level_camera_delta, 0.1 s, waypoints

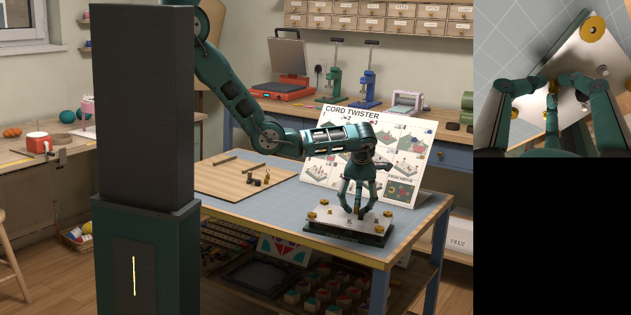R 365 595 1471, 0 100 -1, -26 0 -97, 24, tips 0 -18 150, 17 10 151, -21 12 152. Base. Camera 651, 1 29 96, 100 -2 0

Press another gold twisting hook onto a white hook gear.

R500500500500500500507t500494502i505503501m499501500 B500500500
